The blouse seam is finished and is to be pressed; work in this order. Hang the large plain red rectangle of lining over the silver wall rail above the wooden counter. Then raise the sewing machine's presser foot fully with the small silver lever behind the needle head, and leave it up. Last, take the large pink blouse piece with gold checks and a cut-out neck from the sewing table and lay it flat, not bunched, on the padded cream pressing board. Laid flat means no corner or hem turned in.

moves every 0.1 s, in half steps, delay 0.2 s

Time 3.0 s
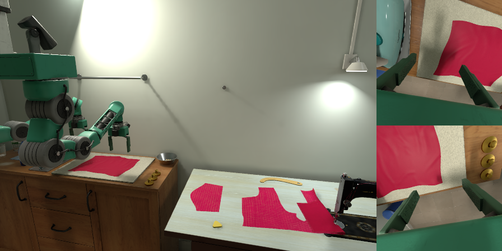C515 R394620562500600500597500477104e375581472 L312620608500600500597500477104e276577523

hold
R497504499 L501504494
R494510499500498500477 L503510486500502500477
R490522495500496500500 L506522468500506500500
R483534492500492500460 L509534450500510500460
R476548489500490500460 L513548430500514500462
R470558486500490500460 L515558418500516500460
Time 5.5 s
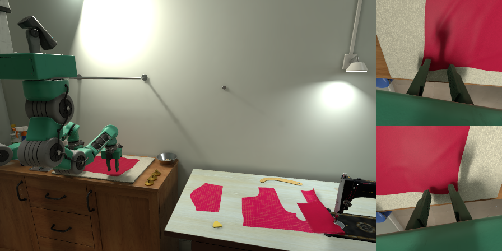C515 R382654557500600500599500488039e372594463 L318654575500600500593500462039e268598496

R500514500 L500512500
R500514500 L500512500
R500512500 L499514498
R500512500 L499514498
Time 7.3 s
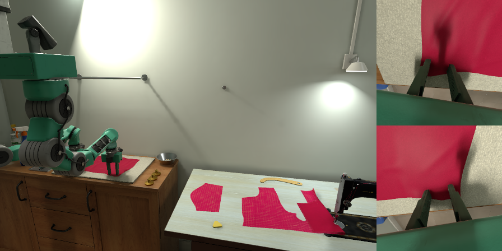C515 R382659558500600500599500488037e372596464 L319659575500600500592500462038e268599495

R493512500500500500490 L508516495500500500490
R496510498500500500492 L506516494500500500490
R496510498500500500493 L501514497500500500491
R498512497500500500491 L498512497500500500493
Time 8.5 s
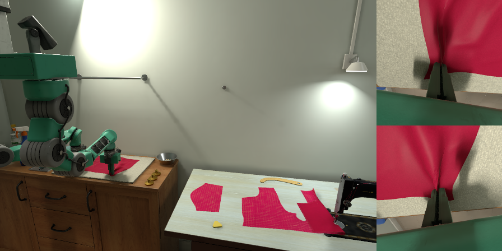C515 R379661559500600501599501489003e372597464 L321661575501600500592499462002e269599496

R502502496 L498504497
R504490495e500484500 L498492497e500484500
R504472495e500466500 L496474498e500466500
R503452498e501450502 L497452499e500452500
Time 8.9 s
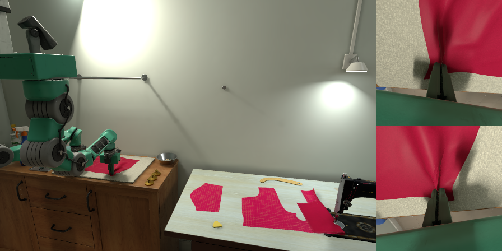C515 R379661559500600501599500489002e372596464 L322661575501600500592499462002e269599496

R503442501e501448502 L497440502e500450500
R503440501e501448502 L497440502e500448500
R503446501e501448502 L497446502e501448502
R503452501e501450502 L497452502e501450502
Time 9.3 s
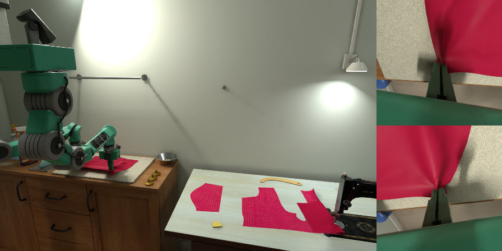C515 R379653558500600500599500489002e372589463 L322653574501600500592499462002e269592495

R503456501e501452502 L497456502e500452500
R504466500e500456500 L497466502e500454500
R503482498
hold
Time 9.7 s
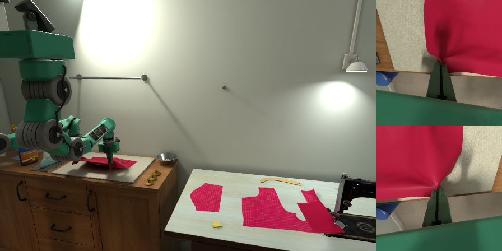C515 R379643558500600500599500489002e372579464 L322643574501600500592499462002e269582496

hold
hold
hold
L497498502
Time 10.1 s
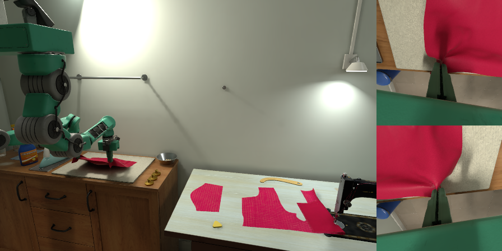C515 R379640558500600500599500489002e372575463 L321641574501600500592499462002e269578496

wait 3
R504492502 L498492504
R505482504 L499482506
R505466508 L499464510
R505450511 L499448513
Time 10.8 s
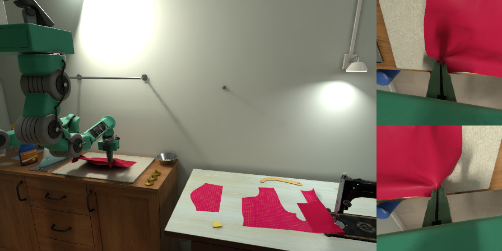C515 R379640558500600500599500489002e372575464 L321640574501600500592499462002e269578496

R506426517502500499500 L499426517503500501500
R507410522504502500500 L502410522504498500500
R507396526508502497500 L503396527509498499500
R508390528512502497500 L505388530512498497500
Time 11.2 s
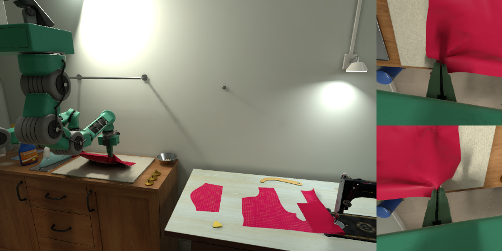C515 R379629561500600501599500489002e372572466 L322629577501600501592499462002e270575498

R509382532517502497500e500468512 L503382531517498497500e506484510
R509380532518502496500 L504380533518496496500
R510376534521502496500 L506378532520496494500
R510376534523504495500 L507376533522496493500
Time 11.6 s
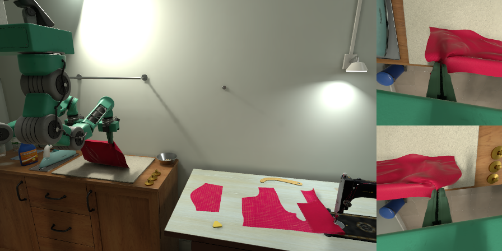C515 R380610565501600509599500488002e372568468 L323610581503600508593500463002e271572500

R511374536523504495500 L505376535523496495500
R511376536523504495500 L505378535523496495500
R510376534523502495500 L507378533523496495500
R510376534523502495500 L506378532522496493500
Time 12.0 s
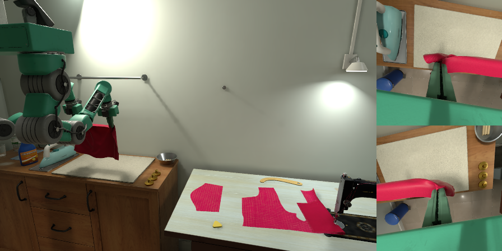C515 R382586572504597523599499486002e372563471 L324586588507597523594501465002e273567503

R510374534523504495500 L506376532522496493500
R508374535524504497500e504476547 L504374533522496493500
R510374534524504497500 L506374532523496495500
R510374534523502495500 L506374532523496495500
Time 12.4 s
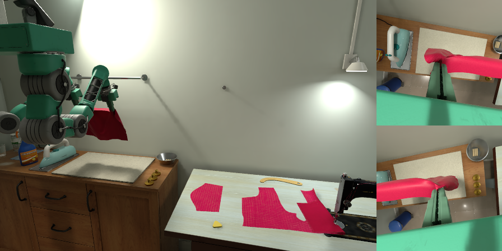C515 R383559580508592539599498484002e373556479 L326559595511592539595502468002e278559509

R510372534523504495500 L507374533524496492500
R510374534523504495500 L507376533524496492500
R510374534524504497500 L506376532522496493500
R510372534526502496500 L506374532523496495500
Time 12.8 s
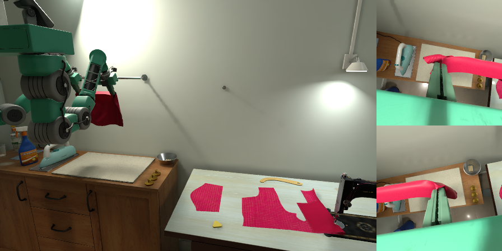C515 R385538585510585551598498482002e373551486 L327538600514585551596502471002e281552514

R509372532526502496500 L506374532525496494500
R510374531523504495500 L506374532524496492500
R510372531524504497500 L505372530524498492500
R510370534524504497500 L504370533522496493500
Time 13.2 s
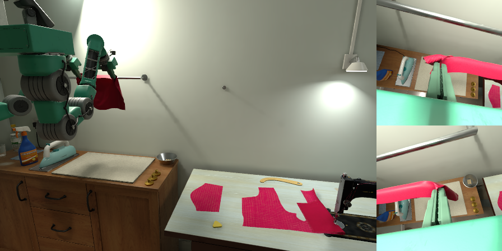C515 R386514592513576564598499481002e374542495 L329513606516576563596502473002e286542520

R509370532526502496500 L506372532522496493500
R511374533525502494500 L506374532522496493500
R512380538523504495500 L506380536524498492500
R513388544521504496500 L509388544522498493500
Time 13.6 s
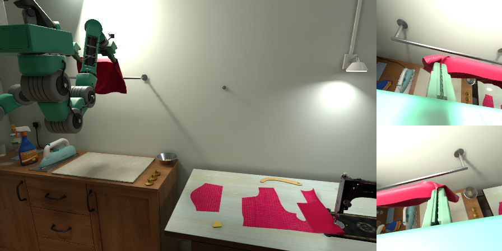C515 R387489598516565574598500479002e374530504 L330489612518565574597501476002e291529526

R514404553521502496500 L509406556520498494500
R517422560520502497500 L510424562518498496500
R518448567515502498500 L514450567514498496500
R520464573511502498500 L515466573511498498500
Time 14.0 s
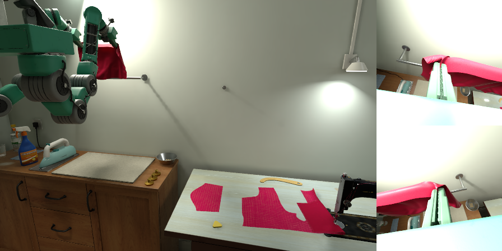C515 R389468606519554582597500477002e374517511 L332467620519554582597500477002e294516531

R521482574 L516484575506500499500
R519492571504500500500 L515494573
R518500567 L515500569
R519502564 L514504567
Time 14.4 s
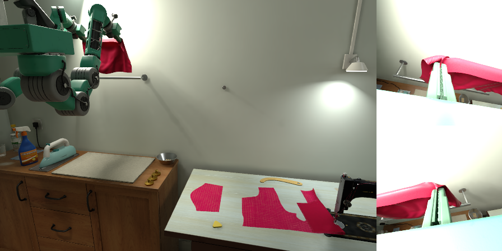C515 R393460622520548585597500477002e376508517 L335459635519548585597500478002e294507537

R516502556 L512504556e485456495
R514502545 L508504547
R512502530 L506504532
R510504520 L505506523
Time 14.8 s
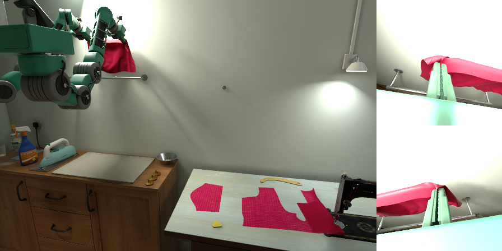C515 R395460633520548586597500477002e377504520 L338460646519548586597500478002e293501539

R506500510e500486493
hold
hold
hold
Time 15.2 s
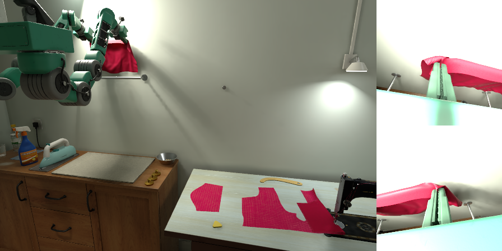C515 R396460637520547586597500477002e378501520 L339460650520548586597500477002e292497539

L499502503
hold
hold
hold
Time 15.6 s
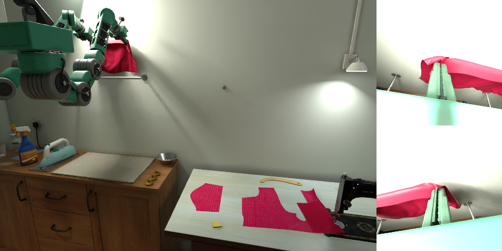C515 R396460637520547586597500477002e378501520 L339460651520547586597500477002e292497539

hold
hold
hold
hold
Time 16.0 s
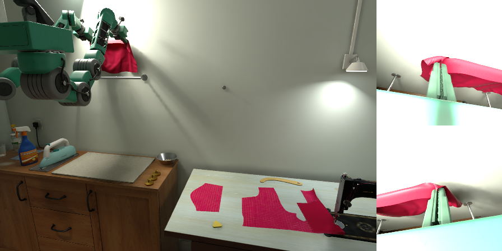C515 R396460637520547586597500477002e378501520 L339460651520547586597500477002e292497539

hold
hold
hold
hold
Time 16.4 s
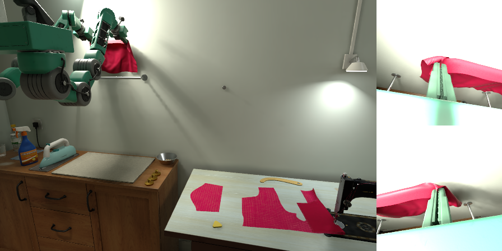C515 R396460637520547586597500477002e378501520 L339460651520547586597500477002e292497539

hold
hold
hold
hold
hold
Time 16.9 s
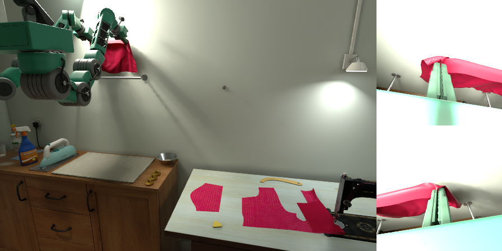C515 R396460637520547586597500477002e378501520 L339460651520547586597500477002e292497539

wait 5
R503508501 L498510501
R503520501 L501522502
R503538501 L501542502
R502554499 L503556501
R500572500497502499500 L504572502
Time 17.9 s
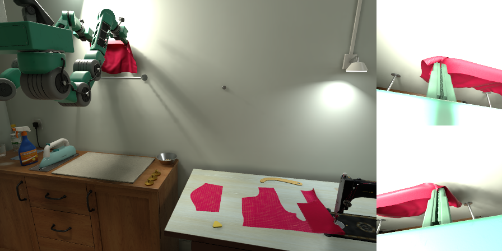C515 R396463637520547586597500477002e377504520 L339462651520547586597500477002e292500539

R498582501 L506582501498500501500
R498586501 L503586498
R498588497498500501500 L503588493498500501500
R495588489 L501588487497500499500
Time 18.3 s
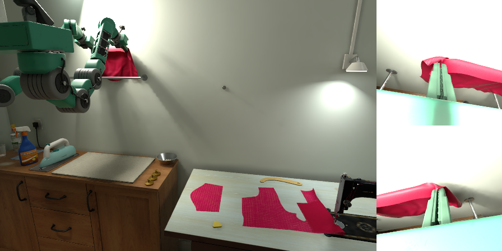C515 R396474637520548585597500477002e377513519 L339474651520548586597500477002e293510538

R496582482497500502500 L500584481496500500500
R492576472 L496576472
R491566463496500500500 L493566462497498502500
R488552451496500500500 L488552451
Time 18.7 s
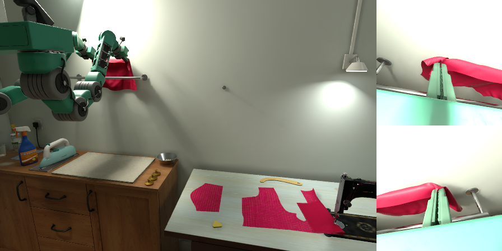C515 R395493635520549585597500477002e376531515 L339493648520550585597500477002e291528535

R486540440496500500500 L484542441496500500500
R486532436496500500500 L484532437494500501500
R486532436494500501500e493534459 L486532436494500501500
R487538442492500503500 L489536441494500501500
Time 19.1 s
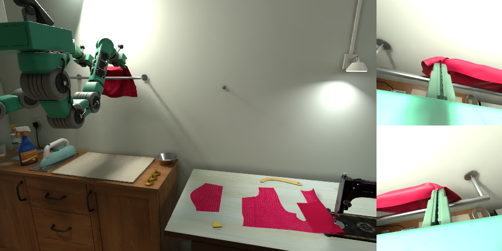C515 R393502626520551584597500477002e375540510 L337502639519551584597500478002e290537530

R487546449492500503500 L489548448492500503500e486534466
R489556460492500503500 L490554461492498503500e483530466
R493562469491500501500e497520480 L494562471491500501500e486534471
R497566483491500501500e498514485 L497566480491500501500e487534480
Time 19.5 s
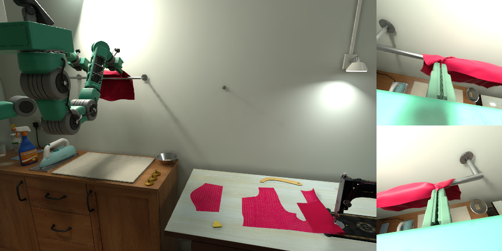C515 R391510615519554582597500477002e374547502 L335509628519554582597500477002e288545523

R499568494494500501500 L497568492492500503500
R499566503495500503500 L501566502492500503500
R504566510494500501500 L502566511492500503500
R506558520494500501500 L506558520494500501500
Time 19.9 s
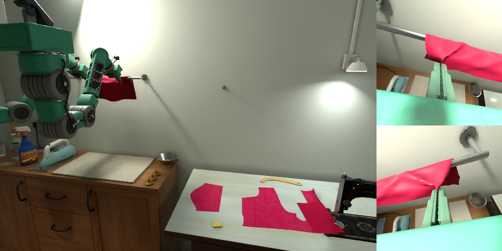C515 R390522611519559578597500477002e373553496 L334522623518559579597500478002e285552518

R507556526494500501500 L505554527494500501500
R505544527494500501500 L505544527
R505534527 L505532527496500500500
R504522521 L504522521
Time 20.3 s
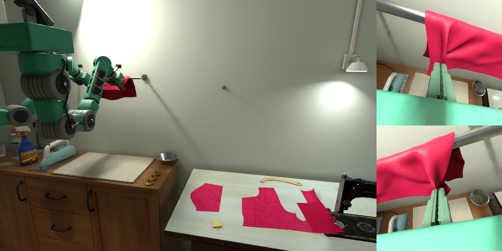C515 R390534614518563576597500477002e374557495 L335534626517563576597500477002e284555518

R504514514498500501500 L504514514
L501508506
hold
R500500500
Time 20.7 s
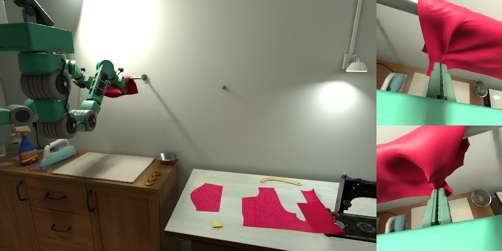C515 R391539618517565574597500477002e374557497 L336539631517564575597500478002e284556520

hold
hold
hold
hold
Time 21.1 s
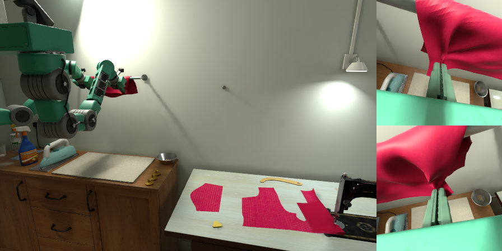C515 R391540618517565574597500477002e374557497 L336539631517564575597500477002e284556520

hold
hold
hold
hold
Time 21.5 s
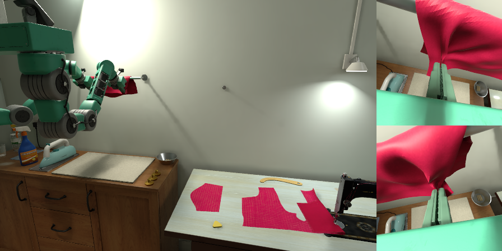C515 R391540618517565574597500477002e374557497 L336539631517564575597500477002e284556520

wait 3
R500500500500500500510 L500500500498500501507
R500500500500500500508
R501498497500500500517 L499498498500500500516
L498498497
R501498497500500500526 L498498497500500500526
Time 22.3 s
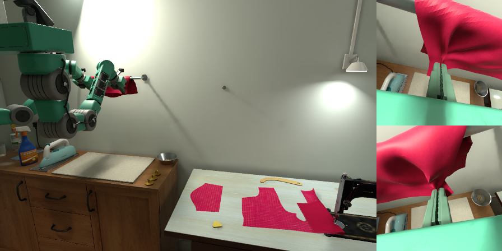C515 R391540618517565574597500477002e374557497 L336539631517565574597501477002e284555520

R501498497 L498496497
R500498493500500500525 L497496495498500501520
R498498482497502499500 L495498484498502504500
R494500471494502501500 L494500471495504508500
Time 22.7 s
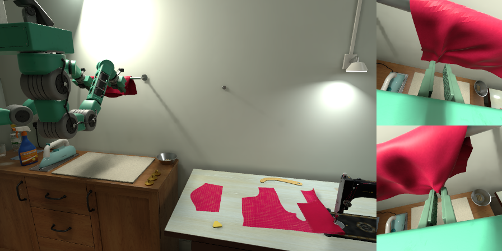C515 R392539617517565574597500477018e374557497 L335538630517565574597501477028e284555520

R490500454489500502500 L489502453493510511500
R486504440488498503500 L484504441490514514500
R487516430483500503500 L480514435489518516500
R489524429482500504500 L479524436487520517500
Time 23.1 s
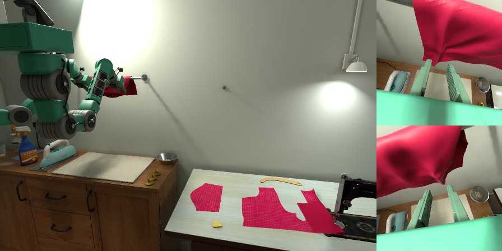C515 R391539612517567572597500477035e374558495 L334538625516567572597504474035e283556518

R492536434482500504500 L476536442487526517500
R496544437482500504500 L473544449487530517500
R496552437479500504500 L471552450487532517500e468516468
R498552437479500504500e500502477 L472552451487532517500e468512468
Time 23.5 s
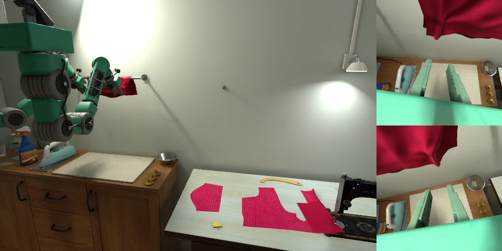C515 R388543599515575564597500477035e373559489 L330542613518574565591512461035e280558513

R498552437479500504500e499510461 L470552453487534517500e481506481
R500556439480500506500 L470554453486534518500
R498554437482500504500 L469552451487536517500
R497552438480500506500 L469554451486536518500
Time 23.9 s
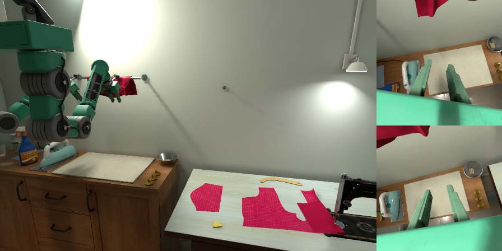C515 R388553587513583554597500477035e373562481 L324552603522581554578518440035e273562507

R497554438479500504500 L469552451486536518500
R498550440479500504500 L469550451486536518500
R498552437479500504500 L466552450486536518500
R497550436480500506500 L466552450486536518500
